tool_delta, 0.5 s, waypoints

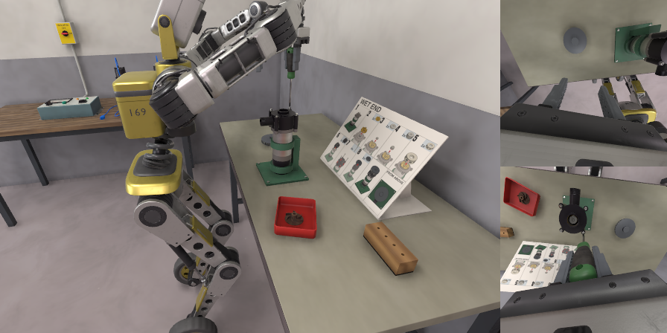R 141 161 991, 0 100 0, -51 0 86, 32. L 34 197 1194, 0 100 0, -14 0 -99, 58. Base. Camera 565, -1 49 87, 100 2 0

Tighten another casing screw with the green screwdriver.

R500499510500501597490 L500500500500500500500 B500500500
